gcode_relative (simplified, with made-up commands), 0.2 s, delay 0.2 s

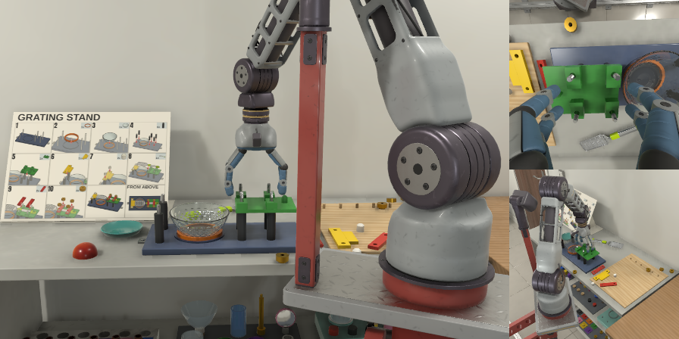R 517 411 968, 0 0 -100, -43 90 0, 99, tips 18 -58 147, 18 58 147, -18 58 147, -18 -58 147. Base. Camera -582 -46 1281, 90 38 -22, 39 -92 0

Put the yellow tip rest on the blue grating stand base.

G91 G1 X13.9 Y-39.9 Z5.9 A0.0 B0.0 C0.0 S74.4
M100 (thumb) 0.0 2.1 0.0
M100 (index) 0.0 -5.0 -0.1
M100 (middle) 0.0 -5.9 0.0
M100 (ring) 0.0 6.5 0.0
